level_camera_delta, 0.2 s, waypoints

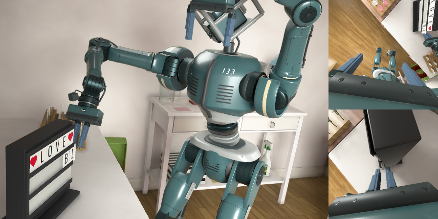R -234 470 1130, -12 86 -49, -97 0 24, 15. L 127 81 1025, 0 100 0, -79 0 61, 110. Base. Camera 637, 3 28 96, 99 -11 0

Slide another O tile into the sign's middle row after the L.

R500497543501504498501 L500500501 B500500500
